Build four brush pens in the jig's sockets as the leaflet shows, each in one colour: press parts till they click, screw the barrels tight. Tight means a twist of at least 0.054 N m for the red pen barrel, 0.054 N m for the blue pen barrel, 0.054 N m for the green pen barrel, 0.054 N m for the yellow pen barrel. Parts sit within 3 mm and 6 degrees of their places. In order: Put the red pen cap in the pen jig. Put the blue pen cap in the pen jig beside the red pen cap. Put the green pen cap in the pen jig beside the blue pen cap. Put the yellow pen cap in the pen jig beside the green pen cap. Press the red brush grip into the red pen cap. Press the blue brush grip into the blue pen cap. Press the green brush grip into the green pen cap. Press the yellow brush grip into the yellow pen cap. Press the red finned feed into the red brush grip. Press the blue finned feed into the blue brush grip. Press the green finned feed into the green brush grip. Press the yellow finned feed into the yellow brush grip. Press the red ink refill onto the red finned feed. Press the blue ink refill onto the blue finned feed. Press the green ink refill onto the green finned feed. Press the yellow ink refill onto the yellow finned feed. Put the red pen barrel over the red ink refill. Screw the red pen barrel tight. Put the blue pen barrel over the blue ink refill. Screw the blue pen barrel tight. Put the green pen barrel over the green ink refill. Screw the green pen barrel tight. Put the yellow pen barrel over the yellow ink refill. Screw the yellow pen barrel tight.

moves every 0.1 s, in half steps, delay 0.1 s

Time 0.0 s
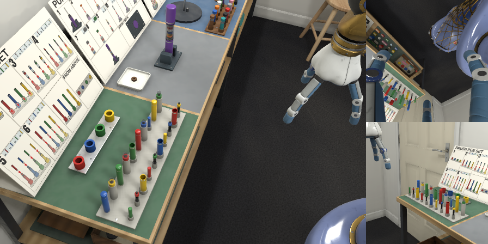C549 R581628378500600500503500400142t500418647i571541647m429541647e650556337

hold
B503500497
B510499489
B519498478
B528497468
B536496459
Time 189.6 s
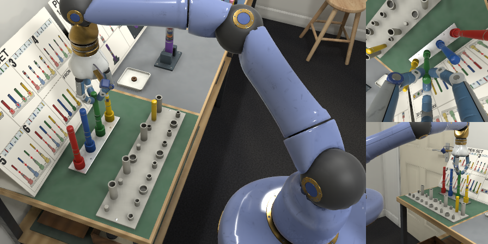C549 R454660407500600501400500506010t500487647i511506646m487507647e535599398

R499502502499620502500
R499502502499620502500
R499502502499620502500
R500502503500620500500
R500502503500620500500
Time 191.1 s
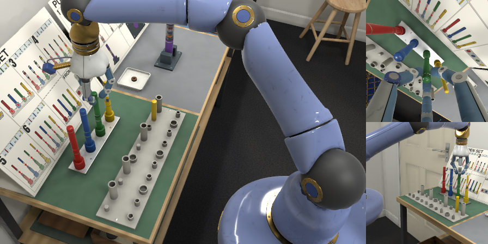C549 R454660408500600500499500600021t500481647i515509647m483510647e535594395

R500500500501380498500t500499499i502501500
R500498500501380498500
R500498500500380500500e501508506
R500500500500380500500
R500500500500382500500
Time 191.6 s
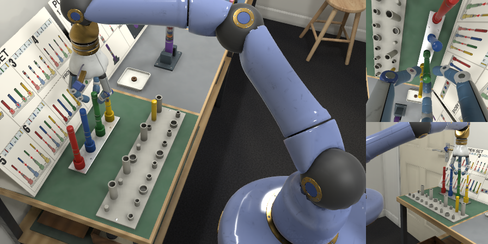C549 R455660408500600500411500546025t500479646i518510647m482510647e535598397

R500500500501380498500
R500500500501382498500
R500500500500380500500
R500500500500380500500
R500500500500380500500
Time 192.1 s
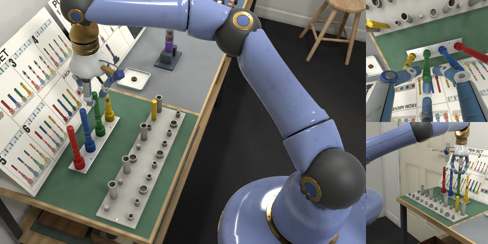C549 R454660408500600500412500453025t500479646i518510647m482510647e535602400

R498498499503380500500
R500498500503384500500t500502500i497498500m503498499
R501500498501394498500t500505500i496497500m505497499
R500500500500412500500i495497500
R500500500500446500500t500505500i495497500m504497500
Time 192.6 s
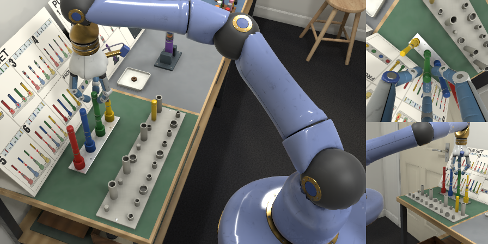C549 R454660408500600500504500400018t500482646i515509647m485509646e535605401

Rt500505500i495497500m504498500
Rt500505500i499500499m504498500
Rt500502499i496498498m503498499
R500500500500506500500t500504497i492495495m507496496
R500500500500534500500t500506496i489493494m509494494
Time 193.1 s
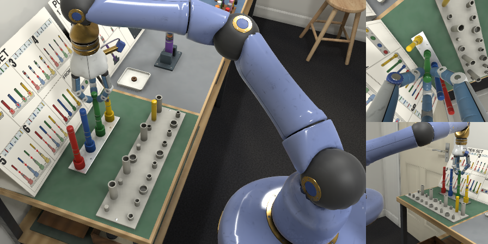C549 R455660408500600500520500402012t500486647i512508647m488507647e535606401

R500500500500568500500t500505497i492494495m507496495
R500500500500596500500t500506497i491495496m507496496
R498500499499612502500t500507497i490495495m508495496
R498502499499618502500i489495494m509494495
R500500500500620500500t500508496i488495494e499492494
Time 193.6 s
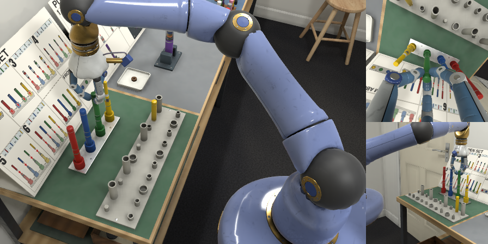C549 R454661408500600500448500414011t500486646i512506646m489507646e535603400

R500500500500620500500
R500502500499620502500
R500500500499620502500
R499500502499620502500
R500500500500620500500
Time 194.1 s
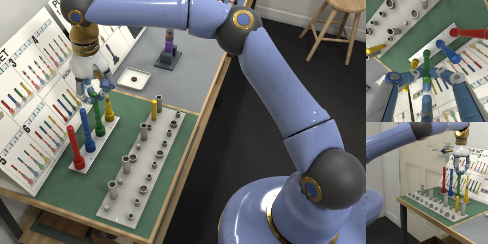C549 R454661408500600500400500505010t500486646i511506646m489506646e535600399

R500500500498620499500
R500502500499620502500
R500502500499620502500
R502500501500620500500
R500502500500618500500
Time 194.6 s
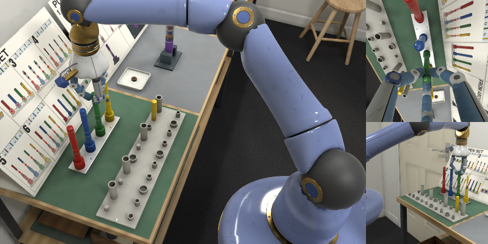C549 R454661408500600500458500591010t500486646i511506646m489507646e535596396

R500502500500620500500
R500502500499618502500t500506498i492496496m507495496
R500500500499606502500t500502499i497499499m502498499
R500500500500582500500t500499500i501500500m499500500
R500502500500518500500t500499500i501501500m499501500
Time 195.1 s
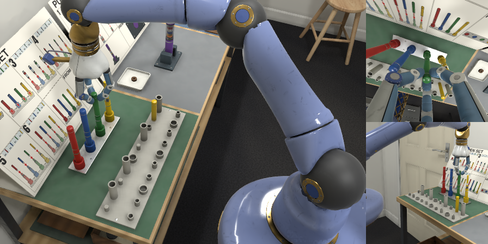C549 R454661408500600499548501588011t500486646i512507646m488507646e534592393

R500500500500452500500t500498500i501501500m499501500
R500500500500408500500t500497500i502501500m498501500
R500500500500388500500t500496500i504502500m497502500
R500500500500380500500t500498500m497502500
R500498500502380501500t500498500i503502500m497502500
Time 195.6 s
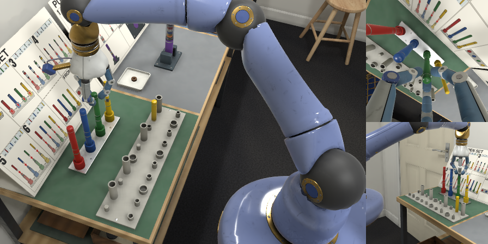C549 R454661408500600499499501600019t500481646i515509647m485509646e534594394

R500498500502380501500
R500498500501380498500
R498500499501380498500
R498500499500380500500
R500500500500380500500
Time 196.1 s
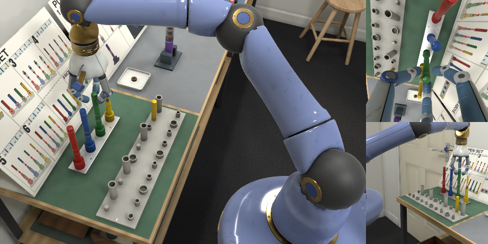C549 R454661408500600500411500546024t500480646i517510647m483510646e535598397

R500498500501380498500
R500500500501380498500
R500500500501380498500
R500500500500380500500
R500500500500382500500
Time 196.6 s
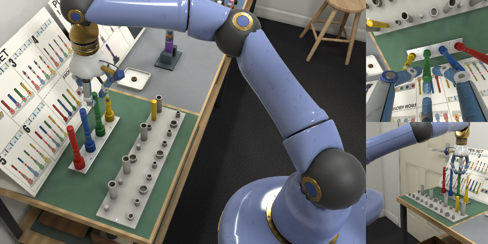C549 R454661408500600500418500443024t500480646i517510647m483510646e535602400

R500498500503380500500
R501500498503382500500t500502500i498498500m502499500
R501500498501394498500t500504500i496497500m504498500
R500500500500412500500i496497500
R500500500500446500500t500504500i495498500m504498500
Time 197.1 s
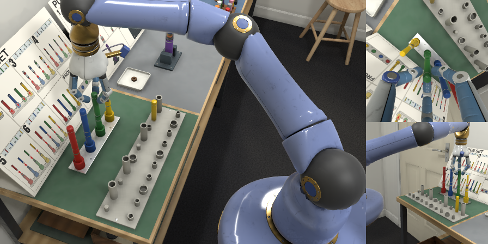C549 R454661408500600500504500400019t500483646i515508647m485509646e535605401

R500500500t500504500i495498500m504497500
Rt500504500i499500499m504497500
Rt500499500i498499499m500499500
R500500500500506500500t500503498i494496496m504497497
R500500500500534500500t500506497i490494495m508496495
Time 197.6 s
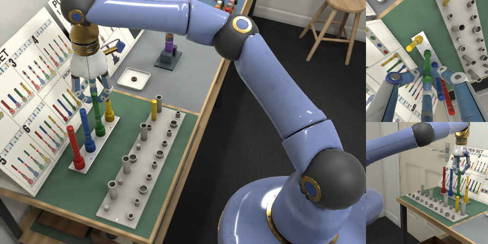C549 R454661408500600500520500402014t500485647i513508647m488507647e535606401

R500500500500568500500m507496496
R500500500500596500500m507496496
R500500500499612502500t500507497i490494495m508495496
R500500500499620502500t500508496i489494494m509494495
R500502500500620500500i488493494
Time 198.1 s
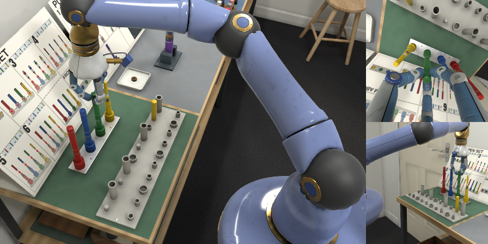C549 R454661408500600500448500414011t500486646i512507646m489507646e535604400

R500502500500620500500
R500500500499620502500
R500500503499620502500i490493495m510495495
R502500501497620500500
R502502501497620500500
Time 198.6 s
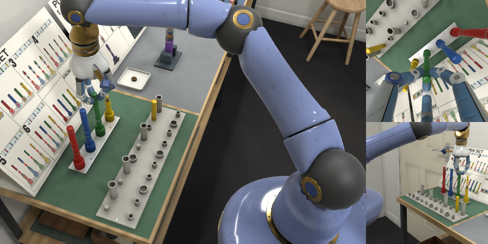C549 R454661408500600500400500505011t500486646i512507647m489507646e535599398

R500502500500620500500
R500502500500620500500
R500500500500620500500
R500502500500620500500
R500502500500620500500
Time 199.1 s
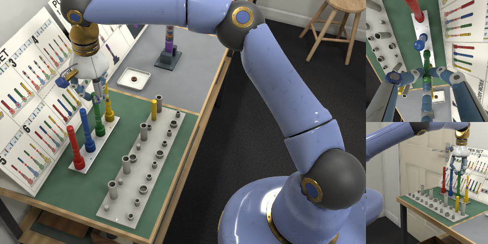C549 R454661408500600500448500586011t500486646i512507647m489507646e535595395

R500502500499620502500
R503502500499618502500t500506497i491495495m507496496e499476482
R500502500500606500500t500502499i497498499m502499499e498484486
R500500500500588500500t500499500i501500500m499500500e500496497
R500502500500552500500t500499500i501501500m499501500
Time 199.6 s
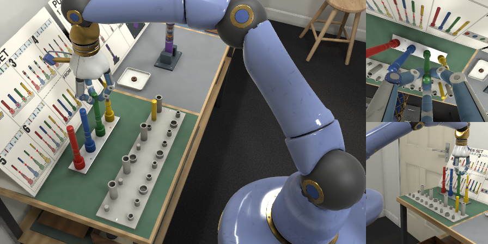C549 R454661408500600500555500584012t500486646i512507647m488507646e534591392

R500502500500520500500t500498500i502501500m499501500
Rt500498500i502501500m498501500
R500500500t500496500i504502500m496502500
R500498500500498500500t500498500i503502500
R500498500500474500500t500498500i503502500
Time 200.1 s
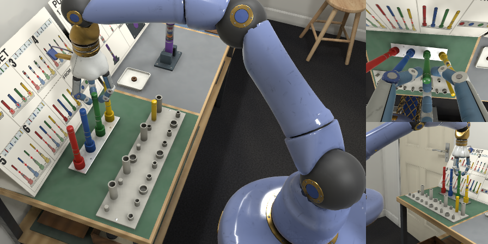C549 R454661408500600500568500574018t500482646i515508647m486509646e534591392

R500500500500440500500
R500500500502410501500m499501500
R500498500500392500500t500499500
R500498500500382500500
R500498500500380500500
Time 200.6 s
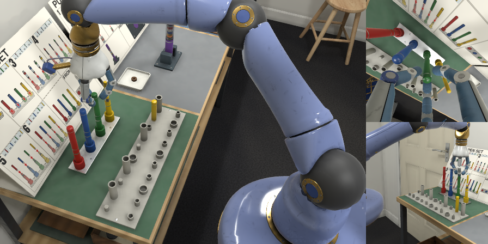C549 R454661408500600500506500600024t500480646i518510647m483510646e535593394

R500500500501380498500
R500500500501380498500
R500500500500380500500
R500498500500380500500
R500500500501380498500
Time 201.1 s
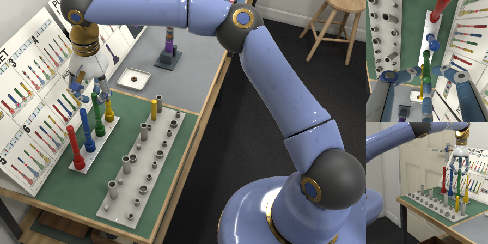C549 R454661408500600500420500561025t500480646i518510647m483511646e535598397

R500500500501382498500
R500500500500382500500
R500500500500380500500
R500500500500380500500
R500500500501380498500
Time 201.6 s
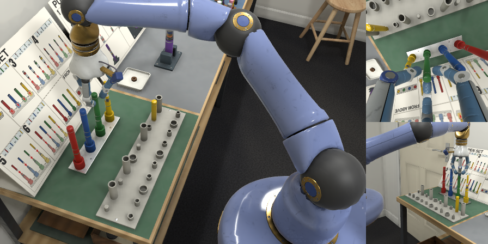C549 R454661408500600500414500449025t500480646i518510647m483511646e535602400

R500498500503382500500
R498500499502380501500i498499500
R500500500500390500500t500504501i495497500m503498501
R500500500501404498500
R500500500501436498500t500505500i495497499m504497500e501492496
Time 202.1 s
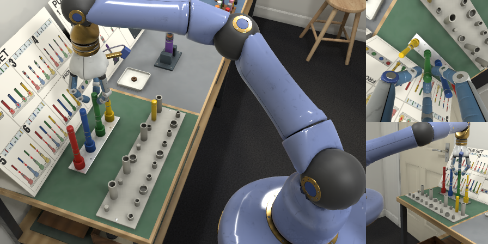C549 R454661408500600500500500400020t500482647i515509647m484510647e535605401

R501500498500472500500t500506500i494497500m505497500
Rt500506500i499500500m505497500
R500500500500500500500t500501500m505497500
Rt500503498i494496497m505497497
R500500500t500506496i489493494m508495494
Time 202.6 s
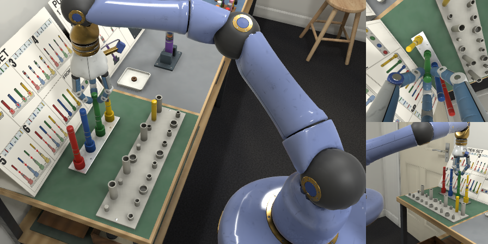C549 R454661408500600500520500402013t500486648i513508648m488507648e535604401

R500500500500524500500t500507496m507496495
R500500500500560500500i491494495
R500500500500590500500t500507497i490494495m508495496
R500500500499608502500t500508496i489494494m509494495
R500500500499618502500t500509496i487493493m510493494
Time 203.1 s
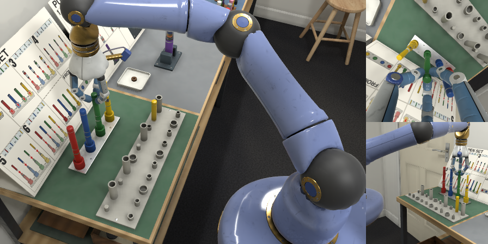C549 R454661408500600500474500404011t500487646i512506647m489507646e535603400

R502500501500620500500
R500500500500620500500
R500500500499620502500i488494493
R502502501499620502500
R502500501500622500500
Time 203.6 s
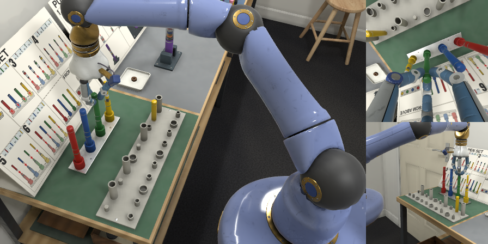C549 R454661408500600500403500477010t500487646i512506647m489507646e535599398

R500500500500622500500
R500500500499620502500
R500500500499620502500
R502502501499620502500
R500502500500620500500
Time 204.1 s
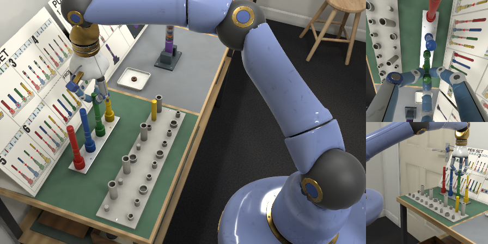C549 R454661408500600500435500576010t500487646i512506647m489507646e535595395

R501500498500620500500
R500500500500614500500
R502502501499604502500
R500500500499590502500i486496494m508491495e501498498
R500500500500576500500
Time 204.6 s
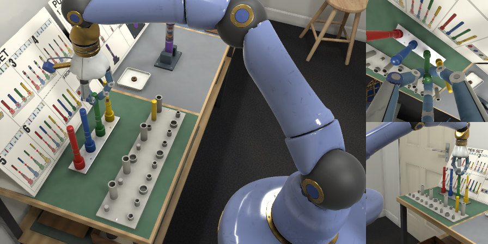C549 R455661408500600500529500596011t500487646i513504647m491509646e534591392

R500502500500562500500i485498494m506489495
R500502500500548500500
R500500500500530500500t501509496i485500494m506488495e500502503
R500500500500514500500
Ri484501493m506487494
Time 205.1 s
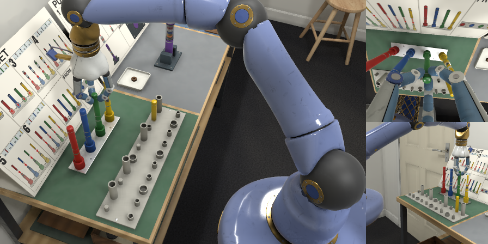C549 R454661408500600500567500574011t500487647i513503647m490509646e534590391

hold
Rt501508496i487498494m507491495
R500500500500496500500t500504498i494500498m502495498
R500500500500490500500t500499500i501500500m500501500
R500500500500484500500i501501500m499500500
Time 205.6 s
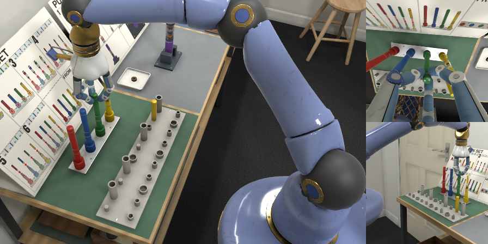C549 R454661408500600500566500575012t500486647i514503647m490510646e534591392

R500500500500478500500t500498500i501502500m498500500
R500498500500464500500t500498500i501502500m497500500
R500496500500448500500t500496500i503503500m496501500
R500486500500424500500t500494500i505505500m494502500
R500472500501400498500i503505500m495501500
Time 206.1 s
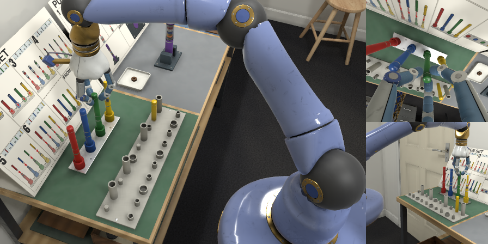C549 R454661408500600499537501593019t500482647i516506647m487511646e534592393

R506460502500384500500m496500500
R515456506500380500500m498499500
R534470518500380500500i500501500
R552494524501380498500
R563514530501382498500
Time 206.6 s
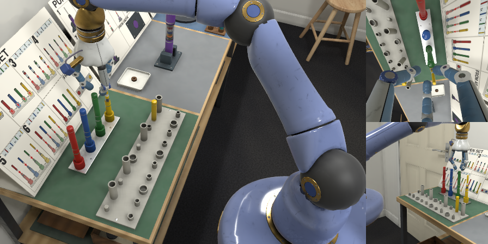C549 R459653410500600500439500579027t500478647i519510647m482511646e538592396

R564522528501382498500
R562528527498380499500
R560534527498380499500
R560536527500380497500
R558538526501380498500
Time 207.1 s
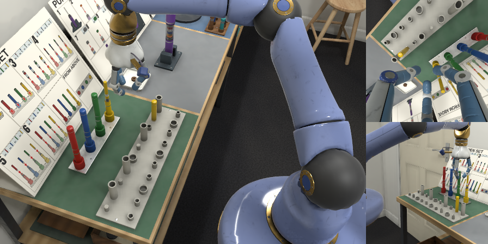C549 R474659417499600500400499495027t500478647i519511647m482511646e555595406

R556540525501380498500
R555542524501382498500
R549546522501380498500e546530519
R541548518501380498500e539518512
R527546510501394498500e522504504
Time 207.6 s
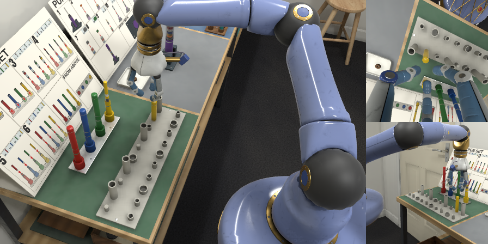C549 R489671423500600500467500405027t500478647i519511647m482511646e569603413

R514544505500414500500e509510504
R504536501500446500500e499512504
R500530500500476500500e496506502
R498516499e496498499
hold
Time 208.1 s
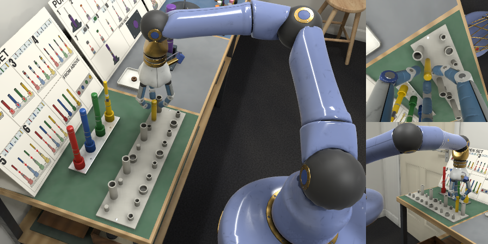C549 R492681425500600500521500402027t500478647i519511647m482511646e572606414

R501500498
hold
Rt500502500i499499500
R500500500t500506500i495497500m504497500
R500502500
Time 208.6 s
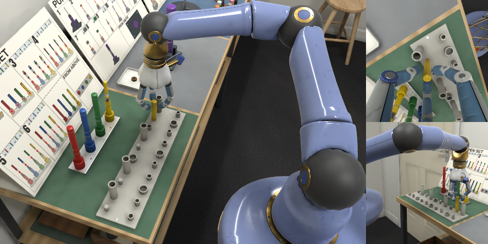C549 R492681424500600500520500402026t500479647i519510647m482511646e572606414

R502504501t500506500i495497500m504497500
Rt500506500i495497500m504498500
R500500500t500506500i495497500m504498500
Rt500501499i498499499m501500499
R500486500t500504497i494497496m505497497
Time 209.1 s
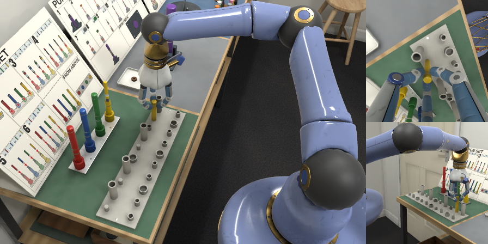C549 R492681424500600500520500402013t500487648i513507648m486508647e572606414

R500468500t500507496i490495494m509494495
R493444500t500509495i488493493m512493493
R481424498t500508496i489494494m512494494
R462414497
R450412497
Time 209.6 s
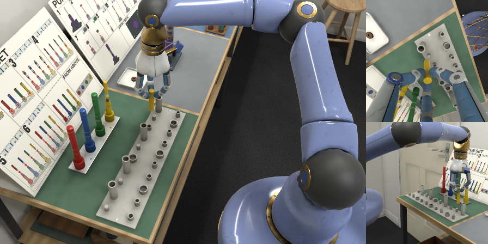C549 R490668424499600500520500402011t500488646i512506646m487507646e571601412

R438416496
R432422494
R426426495501500498500
R424432495
R426440495
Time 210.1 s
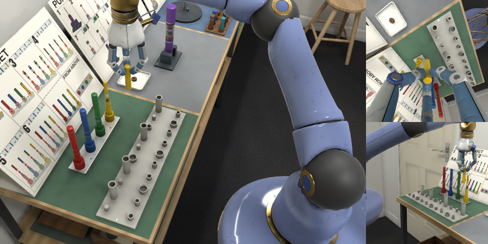C549 R473647423500600500520500402011t500488646i512506646m487508646e554595405

R434454495
R450476497i488496494m511493494
R464500498
R483510500
hold
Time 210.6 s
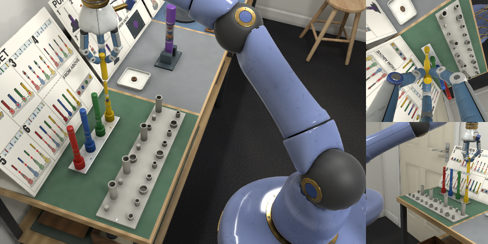C549 R459640422500600500521500402011t500488646i512506646m487507646e534597396

hold
hold
R501502498
R502506497
R503510500
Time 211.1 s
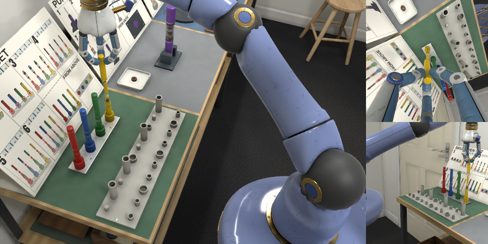C549 R459641422500600500520500402011t500488646i511507646m487507646e534597396

R502516501
R502526501
R502534501
R502538501
R500540500t500507497m512494494
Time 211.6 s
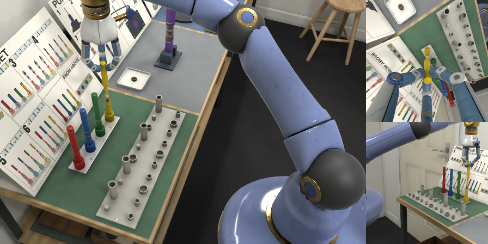C549 R460647422500600500520500402011t500488646i511507646m487507646e536599398

R500540500
R502538501
R502532501
R500524500
R500516500
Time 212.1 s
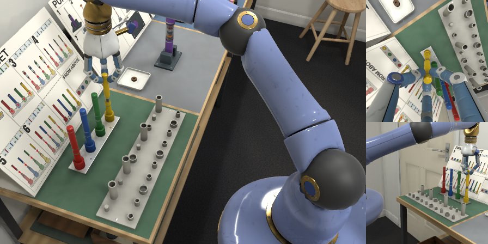C549 R460657422500600500520500402011t500488646i512507646m487507646e538602401

R500510500
R500508500
R500506500
hold
hold
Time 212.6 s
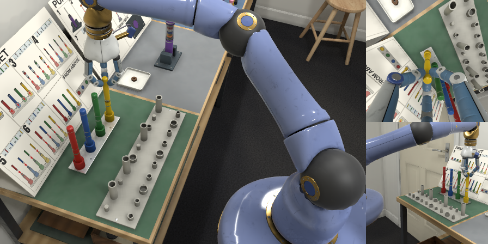C549 R460660422500600500520500402011t500488646i511506646m487507646e538604402

R501500498500534500500
R501502498500572500500
R501502498499598502500
R501502498499612502500
R501502498500618500500
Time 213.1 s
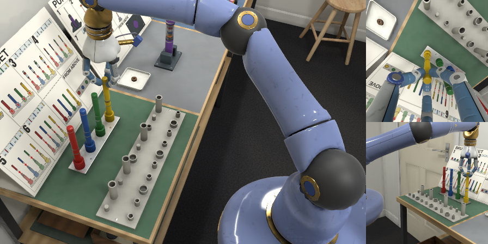C549 R460660422500600500468500405011t500488646i511506646m487507646e539602402

R500502497498620499500
R498502499499620502500
R498502499499620502500
R500502497500620500500
R498502499500620500500
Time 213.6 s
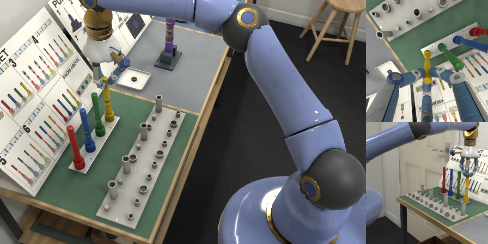C549 R460660422500600500401500484010t500488646i511506646m487507646e538599400

R498502499499620502500
R500502500499620502500
R497502500499620502500
R497502500500620500500t500506497i488497494
R499502502500620500500
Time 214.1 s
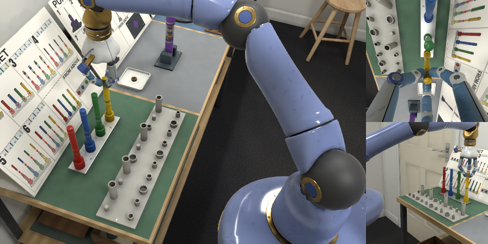C549 R459660421500600500439500579010t500488646i512506646m487508646e537595397

R499502502499620502500
R499502502499618502500e498496496
R499502502500618500500t500505498i491497496m509496495
R500502503500608500500t500502500i497499499m503498499e500502503
R500502503500584500500t500499500i501500500m499500500
